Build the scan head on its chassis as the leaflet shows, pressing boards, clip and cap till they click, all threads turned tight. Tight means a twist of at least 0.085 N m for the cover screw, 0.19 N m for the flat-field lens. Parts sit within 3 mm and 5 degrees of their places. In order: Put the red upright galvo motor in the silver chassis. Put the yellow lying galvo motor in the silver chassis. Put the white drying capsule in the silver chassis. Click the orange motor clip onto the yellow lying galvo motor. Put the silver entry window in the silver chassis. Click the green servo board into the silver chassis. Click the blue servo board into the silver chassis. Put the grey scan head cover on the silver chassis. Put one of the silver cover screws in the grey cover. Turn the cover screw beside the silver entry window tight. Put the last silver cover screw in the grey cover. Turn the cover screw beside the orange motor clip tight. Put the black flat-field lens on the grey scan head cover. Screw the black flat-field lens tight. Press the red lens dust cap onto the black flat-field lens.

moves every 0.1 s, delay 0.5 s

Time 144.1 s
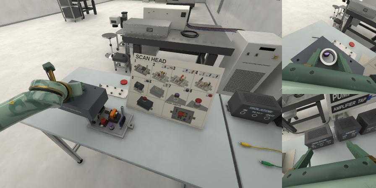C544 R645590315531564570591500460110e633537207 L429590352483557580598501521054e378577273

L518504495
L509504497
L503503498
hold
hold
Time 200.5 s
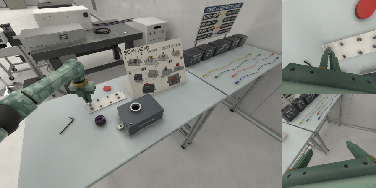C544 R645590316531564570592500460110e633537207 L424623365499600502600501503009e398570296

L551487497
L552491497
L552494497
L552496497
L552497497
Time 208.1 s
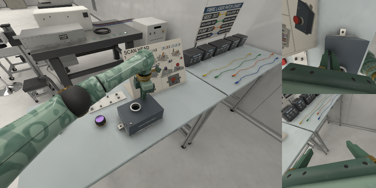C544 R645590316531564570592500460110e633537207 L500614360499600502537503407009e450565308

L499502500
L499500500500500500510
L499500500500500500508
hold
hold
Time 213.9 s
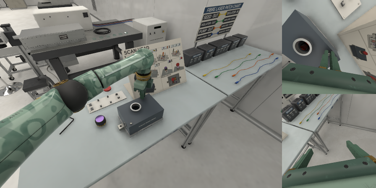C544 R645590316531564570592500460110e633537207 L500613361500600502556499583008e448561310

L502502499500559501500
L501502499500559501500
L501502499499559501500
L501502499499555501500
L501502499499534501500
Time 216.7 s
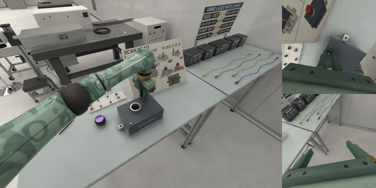C544 R645590315531564570592500460110e633537207 L500613361499600502581502442017e448563309

L500500500500441499500
L500499499500441499500e498493502
L499499499500442499500
L499499500500442499500
L500500500500442499500
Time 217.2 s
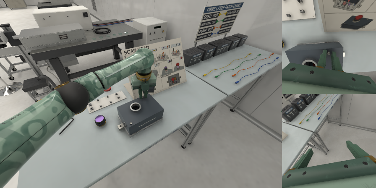C544 R645590315531564570592500460110e633537207 L500613361500600502589499545017e448562309

L500500499500442499500
L500499499500442499500
L499499499500442499500
L500499499501441499500
L500500500501441499500
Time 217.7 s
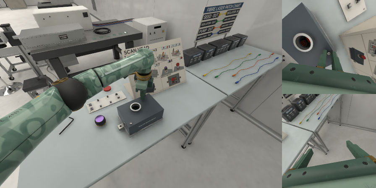C544 R645590315531564570592500460110e633537207 L500613361500600502501498600017e447559310

L500500500500442499500e500491501
L500500499500442498500
L500499499500442498500
L499499499500442499500
L499499500500442499500
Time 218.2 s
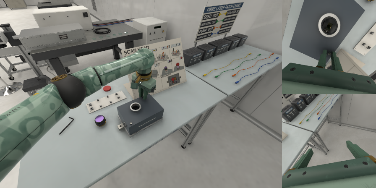C544 R645590315531564570592500460110e633537207 L500613361499600502412498547017e446557311

L500499500500446499500
L500500500500466499500
L500500499500488500483
L500499499501498500500
L500499500
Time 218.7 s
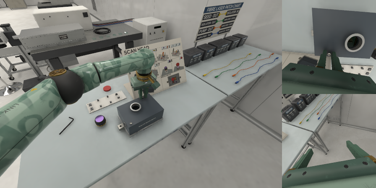C544 R645590315531564570592500460110e633537207 L500613360500600502417501444017e446553311

hold
hold
hold
L500499500500524500500
L500499500499549501500
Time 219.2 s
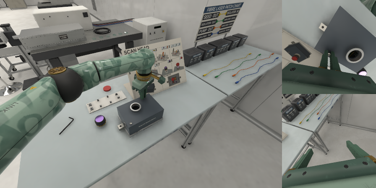C544 R645590315531564570592500460110e633537207 L500613360500600502438501421009e446553311

L500499499500558501500
L500499500500559501500
L500499500500559501500
L500499500500558501500
L500499500500558501500e501502500
L500499500500559501500
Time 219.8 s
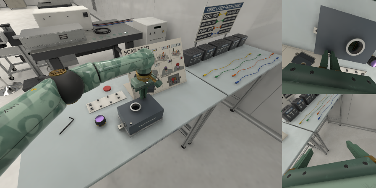C544 R645590315531564570592500460110e633537207 L500613360500600502406500467008e446555311

L501499500500559501500
L501499500500558502500
L501499500500558501500
L501499500500559501500
L501499500500559501500
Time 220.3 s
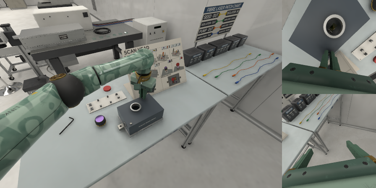C544 R645590316531564570592500460110e633537207 L500613360500600502427499569008e446558311

L501499500500558501500
L501499500500558501500
L501499500500558501500
L501499500500558501500
L501499500500558501500
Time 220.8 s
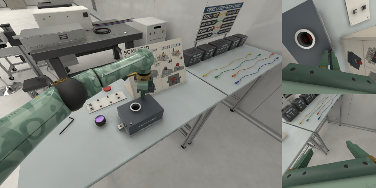C544 R645590315531564570592500460110e633537207 L500613361500600502527499596008e447561310

L501499500500558501500
L501499500500559501500e501500500
L501498500500559501500
L501498499500558501500
L501498499500558501500
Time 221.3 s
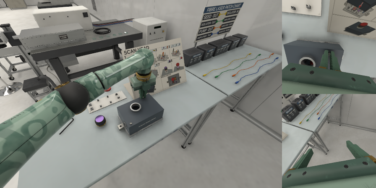C544 R645590315531564570592500460110e633537207 L500613361500600502598500521008e448563309

L501498499500554501500
L501498500500534501500
L501498500500512500510
L501498500500502500509
hold
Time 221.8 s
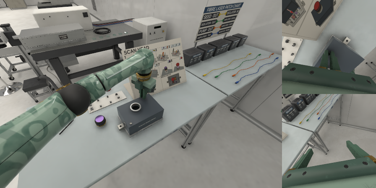C544 R645590315531564570592500460110e633537207 L500613360500600502563502423008e448564308

hold
L499500499500496500500
L499500499500475499500
L498500499500454499500
L499500500500444499500
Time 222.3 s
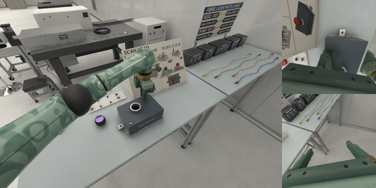C544 R645590315531564570592500460110e633537207 L500613361499600502537502407017e449564308

L499500500501442499500
L500499499501441499500e496495502
L500499499500441499500
L500499500500442499500
L500500500500442499500
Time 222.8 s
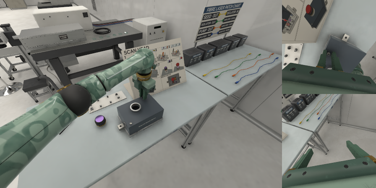C544 R645590316531564570592500460110e633537207 L500613361500600501581501441017e449564309

L500499499501442499500
L499499499501442499500
L499500500500442498500
L500500500500441498500
L500500499500441499500
